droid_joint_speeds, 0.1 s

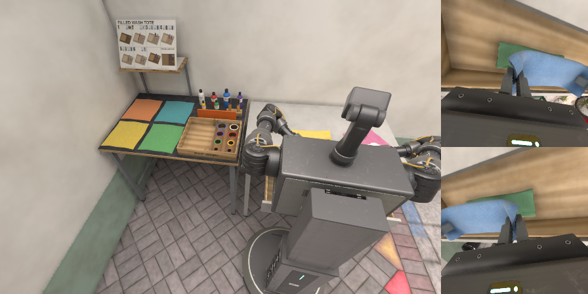R joints 70 38 -110 137 -63 -34 -4, 282 -184 793, -1 23 -97, 7 -97 -23, 9. L joints 78 0 -118 128 -63 -35 35, 268 15 794, 2 -22 -97, 7 -97 22, 9. Torso joints 744. Base. Camera -435 239 1855, 64 20 -74, 23 -97 -6

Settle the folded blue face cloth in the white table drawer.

[-0.26, 0.08, 0.00, -0.16, 0.15, -0.15, -0.33, 0.95, -0.19, -0.01, -0.08, -0.16, 0.06, -0.12, -0.16, 0.96, 0.001, 0.000, 0.000, 0.00]
